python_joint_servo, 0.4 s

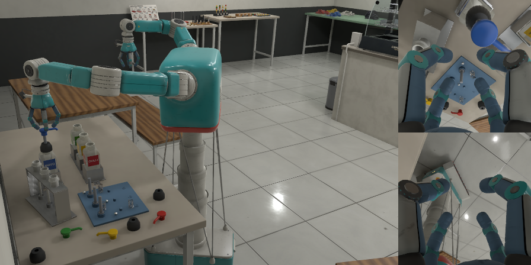R joints 84 94 -69 108 -72 94 13, 399 -423 297, -1 0 -100, -93 -36 1, 49, tips 0 -31 123, 31 0 123, 0 31 123, -31 0 123. L joints 90 75 -82 82 -76 90 -36, 509 419 262, 0 1 -100, 48 -88 -1, 42, tips 0 28 124, 27 0 123, 0 -27 123, -27 0 123. Torso joints 442. Base. Camera -155 1731 825, 7 -92 -39, -100 -8 2
right.servo_j([1.468, 1.639, -1.209, 1.888, -1.265, 1.648, 0.228])
right.gripper.move(0.049)
right.move_thumb(0.000, -0.031, 0.123)
right.move_index(0.031, 0.000, 0.123)
right.move_middle(0.000, 0.031, 0.123)
right.move_ring(-0.031, 0.000, 0.123)
left.servo_j([1.568, 1.315, -1.424, 1.435, -1.334, 1.571, -0.635])
left.gripper.move(0.042)
left.move_thumb(0.000, 0.028, 0.124)
left.move_index(0.027, 0.000, 0.123)
left.move_middle(0.000, -0.027, 0.123)
left.move_ring(-0.027, 0.000, 0.123)
torso.move(0.442)
base.move(0.000, 0.000, 0.000)

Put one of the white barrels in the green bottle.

left.servo_j([1.439, 1.353, -1.431, 1.276, -1.363, 1.498, -0.959])
left.gripper.move(0.041)
left.move_index(0.026, 0.000, 0.123)
left.move_middle(0.000, -0.027, 0.124)
